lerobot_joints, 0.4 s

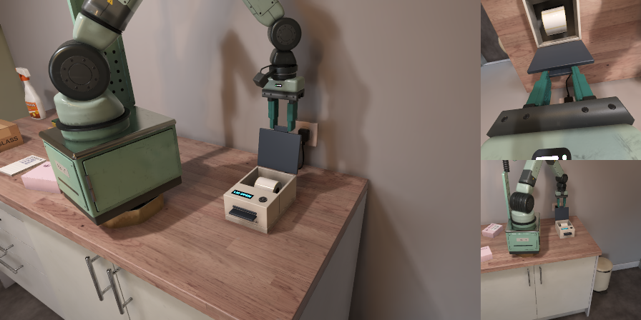R joints -65 35 -14 109 11 38 -56, 271 337 198, 1 -3 -100, -98 -19 -1, 40. Camera 760 -316 513, -63 63 -46, 72 69 -5
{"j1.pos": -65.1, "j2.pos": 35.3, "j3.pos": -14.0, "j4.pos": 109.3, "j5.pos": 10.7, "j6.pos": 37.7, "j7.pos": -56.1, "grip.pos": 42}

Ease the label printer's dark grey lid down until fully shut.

{"j1.pos": -49.6, "j2.pos": 28.9, "j3.pos": -5.0, "j4.pos": 120.3, "j5.pos": 18.0, "j6.pos": 27.9, "j7.pos": -71.9, "grip.pos": 38}
